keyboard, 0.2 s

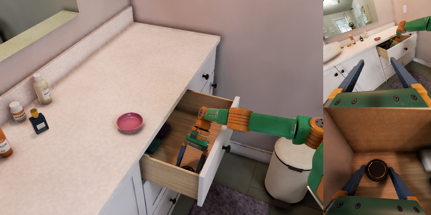R 55 898 688, -36 76 -54, -83 0 56, 70. L 234 622 266, -60 21 77, 80 18 57, 80. Camera 918, -3 64 77, 100 4 0

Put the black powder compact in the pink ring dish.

R> r6 x1
